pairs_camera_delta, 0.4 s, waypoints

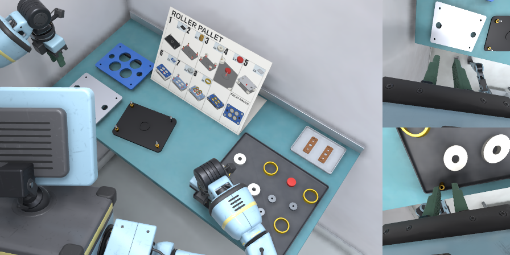R 53 231 1237, 1 49 87, 79 53 -31, 23. L -437 -220 1263, 2 49 87, 80 52 -31, 27. Base. Camera 1231, -2 -50 -87

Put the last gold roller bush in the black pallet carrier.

R: position x=-4 y=-4 z=+9 | L: position x=+0 y=+0 z=+0 | base forward=+0 left=+0 turn_left=+0.0
